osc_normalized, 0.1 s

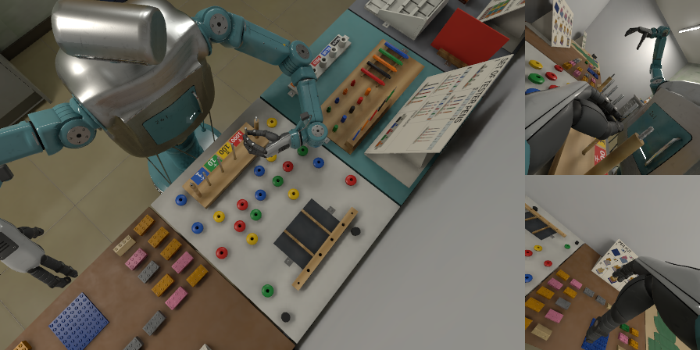R 394 -408 1218, 0 0 -100, 100 0 0, 96, tips 15 -12 123, 21 106 124, 4 106 125. L 366 129 944, -93 -37 -2, -37 93 -1, 3, tips 16 -37 124, 22 -55 125, 5 -56 124. Base. Camera 709 -135 1882, -22 21 -95, 68 73 1

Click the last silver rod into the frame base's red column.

[0.000, 0.000, 0.000, 0.000, 0.000, 0.000, -1.00, 0.000, 0.000, 0.000, 0.000, 0.000, 0.000, 0.000, 0.000, 0.000, -0.001, 0.001, -0.020, 0.000, 0.000, 0.000, 1.00, -0.004, -0.019, -0.011, 0.004, 0.009, -0.002, 0.000, 0.000, 0.000, 0.000, 0.000, 0.000]
